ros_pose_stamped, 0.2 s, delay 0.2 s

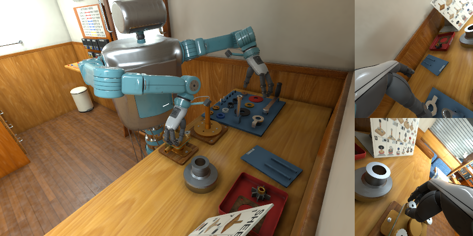R 440 -24 938, 0 0 -100, 33 -94 0, 15, tips 16 31 124, 24 60 125, 5 63 125. L 444 357 1052, 0 0 -100, -100 0 0, 96, tips 15 12 123, 24 -106 124, 6 -106 125. Base. Camera 959 -231 1397, -78 33 -54, 44 89 -9
right_pose: {position: {x: 0.4403, y: -0.0245, z: 0.9377}, orientation: {x: -0.986, y: -0.168, z: -0.002, w: 0.002}}
right_gripper: {position: 0.0151}
right_thumb: {thumb_x: 0.0161, thumb_y: 0.0312, thumb_z: 0.1239}
right_index: {index_x: 0.0243, index_y: 0.0601, index_z: 0.1251}
right_middle: {middle_x: 0.0051, middle_y: 0.0626, middle_z: 0.1245}
left_pose: {position: {x: 0.4443, y: 0.3573, z: 1.0517}, orientation: {x: 0.706, y: -0.709, z: 0.001, w: 0.001}}
left_gripper: {position: 0.0960}
left_thumb: {thumb_x: 0.0146, thumb_y: 0.0121, thumb_z: 0.1230}
left_index: {index_x: 0.0241, index_y: -0.1059, index_z: 0.1242}
left_middle: {middle_x: 0.0064, middle_y: -0.1063, middle_z: 0.1251}
base: {forward: 0.0000, left: 0.0000, turn_left: 0.000}

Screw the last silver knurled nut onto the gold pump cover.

right_pose: {position: {x: 0.4379, y: -0.0268, z: 0.9376}, orientation: {x: -0.962, y: 0.272, z: 0.001, w: 0.003}}
right_gripper: {position: 0.0003}
right_thumb: {thumb_x: 0.0179, thumb_y: 0.0593, thumb_z: 0.1127}
right_index: {index_x: 0.0211, index_y: 0.0450, index_z: 0.1192}
right_middle: {middle_x: 0.0051, middle_y: 0.0496, middle_z: 0.1187}
left_pose: {position: {x: 0.4442, y: 0.3567, z: 1.0520}, orientation: {x: 0.706, y: -0.709, z: 0.000, w: 0.002}}
left_thumb: {thumb_x: 0.0147, thumb_y: 0.0121, thumb_z: 0.1232}
left_index: {index_x: 0.0242, index_y: -0.1054, index_z: 0.1243}
left_middle: {middle_x: 0.0063, middle_y: -0.1065, middle_z: 0.1251}
